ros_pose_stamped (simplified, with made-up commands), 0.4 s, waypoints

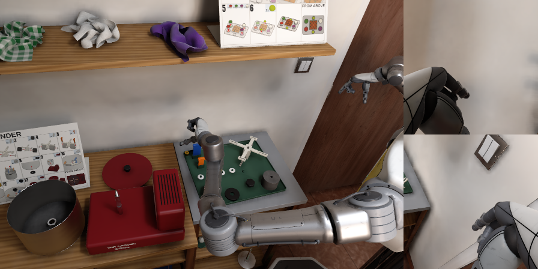R 368 -566 1152, 0 0 -100, 100 0 0, 79, tips 9 -10 133, 19 112 135, 5 59 111, -13 59 116. L 796 159 1078, 77 13 -62, -42 84 -35, 71, tips 9 10 133, 17 -108 136, 7 -47 81, -11 -44 72. Base. Camera 176 842 1915, 46 -58 -67, -74 -67 7
right_pose: {position: {x: 0.3685, y: -0.5659, z: 1.1517}, orientation: {x: -0.707, y: -0.707, z: 0.000, w: 0.001}}
right_gripper: {position: 0.0793}
right_thumb: {thumb_x: 0.0087, thumb_y: -0.0101, thumb_z: 0.1330}
right_index: {index_x: 0.0190, index_y: 0.1116, index_z: 0.1346}
right_middle: {middle_x: 0.0053, middle_y: 0.0591, middle_z: 0.1110}
right_ring: {ring_x: -0.0134, ring_y: 0.0592, ring_z: 0.1165}
left_pose: {position: {x: 0.7955, y: 0.1590, z: 1.0785}, orientation: {x: -0.277, y: 0.856, z: -0.065, w: 0.431}}
left_gripper: {position: 0.0715}
left_thumb: {thumb_x: 0.0087, thumb_y: 0.0101, thumb_z: 0.1330}
left_index: {index_x: 0.0168, index_y: -0.1078, index_z: 0.1356}
left_middle: {middle_x: 0.0066, middle_y: -0.0473, middle_z: 0.0806}
left_ring: {ring_x: -0.0108, ring_y: -0.0436, ring_z: 0.0718}
base: {forward: 0.0000, left: 0.0000, turn_left: 0.000}

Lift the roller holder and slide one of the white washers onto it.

right_pose: {position: {x: 0.3684, y: -0.5657, z: 1.1518}, orientation: {x: -0.707, y: -0.707, z: 0.000, w: 0.001}}
right_gripper: {position: 0.0737}
right_thumb: {thumb_x: 0.0088, thumb_y: -0.0099, thumb_z: 0.1331}
right_index: {index_x: 0.0171, index_y: 0.1123, index_z: 0.1339}
right_middle: {middle_x: 0.0068, middle_y: 0.0469, middle_z: 0.0806}
right_ring: {ring_x: -0.0105, ring_y: 0.0431, ring_z: 0.0735}
left_pose: {position: {x: 0.7956, y: 0.1580, z: 1.0782}, orientation: {x: -0.277, y: 0.856, z: -0.065, w: 0.431}}
left_gripper: {position: 0.0717}
left_thumb: {thumb_x: 0.0088, thumb_y: 0.0099, thumb_z: 0.1331}
left_index: {index_x: 0.0171, index_y: -0.1124, index_z: 0.1343}
left_middle: {middle_x: 0.0068, middle_y: -0.0470, middle_z: 0.0807}
left_ring: {ring_x: -0.0105, ring_y: -0.0435, ring_z: 0.0723}
base: {forward: -0.0001, left: -0.0004, turn_left: 0.000}
